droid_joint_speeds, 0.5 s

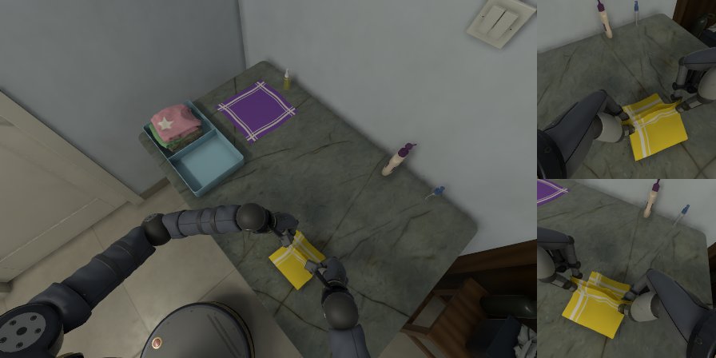R joints 87 30 -95 85 78 -54 66, 615 -44 100, -24 36 -90, 97 5 -24, 0, tips 15 37 125, 16 52 126, 6 45 63, -10 43 56, -22 42 51. L joints 53 23 -43 89 47 -84 55, 609 67 100, -20 -39 -90, -97 -4 23, 0, tips 15 -37 125, 16 -52 126, 7 -45 64, -10 -42 57, -22 -42 51. Torso joints 600. Base. Camera 469 -21 876, 27 35 -90, 76 -65 -2

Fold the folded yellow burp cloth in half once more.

[-0.09, -0.22, 0.08, -0.52, 0.34, -0.14, -0.41, 1.00, 0.000, 0.000, 0.000, 0.000, 0.000, 0.000, 0.000, 0.000, 0.000, 0.000, 0.000, 0.000, 0.000, 0.000, 0.000, 0.11, -0.14, 0.00, -0.46, 0.13, -0.02, -0.16, 1.00, 0.000, 0.000, 0.000, 0.000, 0.000, 0.000, 0.000, 0.000, 0.000, 0.000, 0.000, 0.000, 0.000, 0.000, 0.000, 0.000, 0.000, 0.000, 0.000]
